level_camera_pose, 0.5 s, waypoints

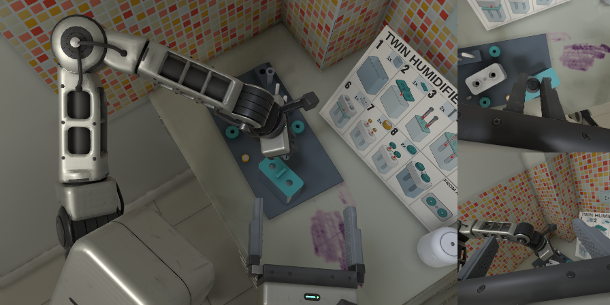R 67 563 119, 5 10 99, 98 17 -7, 110. L 83 864 333, 38 92 4, 7 1 -100, 20. Base. Camera 1108, -5 94 34, 100 5 0
R517641280505510599598517493110 L521716333538592504507501400020 B500500500

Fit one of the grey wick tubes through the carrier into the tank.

L522721321539592499496500400015
